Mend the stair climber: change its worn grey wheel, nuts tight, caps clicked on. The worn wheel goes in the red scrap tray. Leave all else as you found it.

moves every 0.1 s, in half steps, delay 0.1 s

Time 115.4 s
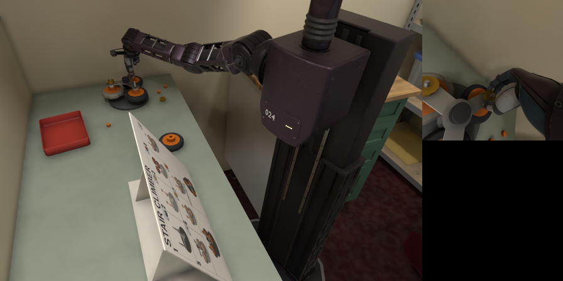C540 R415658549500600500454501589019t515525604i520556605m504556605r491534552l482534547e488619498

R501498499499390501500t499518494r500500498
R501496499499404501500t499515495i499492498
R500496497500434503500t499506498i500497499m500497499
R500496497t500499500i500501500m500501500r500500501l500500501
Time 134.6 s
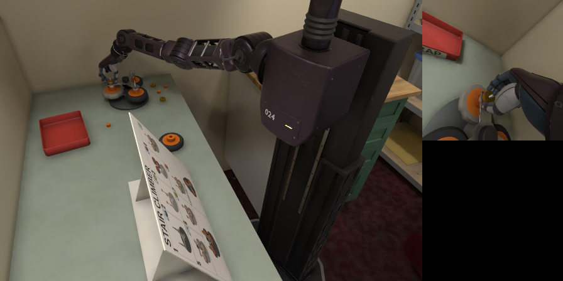C540 R398659530500600500402500518024t514520605i520558605m505556605r492534550l482534545e478612494

R502498496500606500500t500498500m500502500
R502500496501618499500t499505500i500495500m499496501r499500506l500499505
R500498497503612500500
R499498496503602500500i500495500m500495500r500500504l500499504
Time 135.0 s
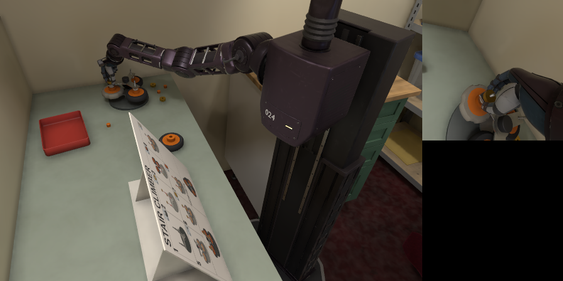C540 R399659530500600499439501580023t513522605i520558605m505557606r492534553l482533548e479619491

R502496496501580501500t500505499i499499500m500499499e434456452
R503496497500546500500t502513496i499496498m500496497r500500498l500500499
R504498499501502499500t503519493i499493497m499490495l501500498
R506498500501456499500t502515495i499494498m500491496r500500497
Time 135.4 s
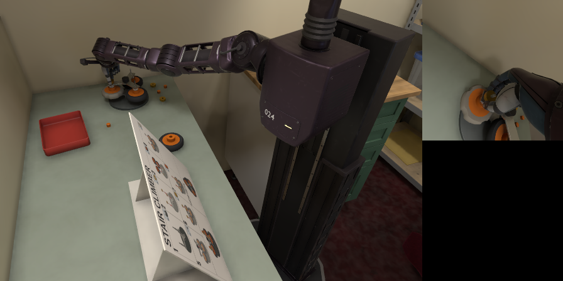C540 R398659529500600499480501598019t513524604i520555605m505557605r492534554l482533549e468613483

R506496500500424500500t502513496i499495499l501500498e558538548
R507496502499404501500t500515495i499495499m500491497r500500498l501500498
R504496502500388500500t499517494i499493498r500500498l500500498
R503496500500384500500t498518494i499492498m499491497r500500498l500500498
